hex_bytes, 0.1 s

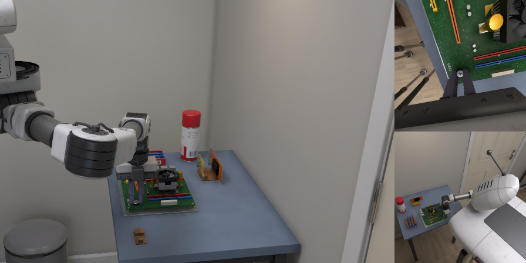R -133 689 1224, 1 100 0, 97 -1 23, 13. Base. Camera 725, 2 36 93, 100 -6 0

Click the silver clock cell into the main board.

7FF8007A0800800800E0B800800800
